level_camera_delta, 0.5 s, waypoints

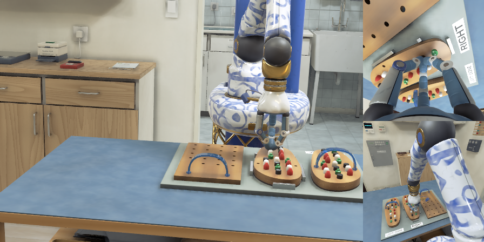R 254 412 1452, 0 100 -1, 94 0 35, 0, tips 0 -7 147, 5 3 145, -7 4 147. Base. Camera 1269, 1 24 97, 100 -3 0

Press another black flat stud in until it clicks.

R500492497500500500500t500512494i487492492m515491491 B500500500
